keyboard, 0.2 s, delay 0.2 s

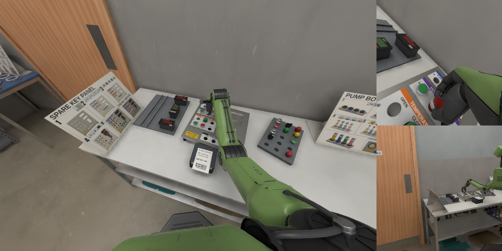R 134 556 591, 0 100 0, 2 0 100, 22, tips 14 29 124, 24 66 125, 6 66 125, -10 43 55. Base. Camera 642, 0 76 65, 100 0 0

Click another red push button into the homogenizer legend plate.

> f5 x15
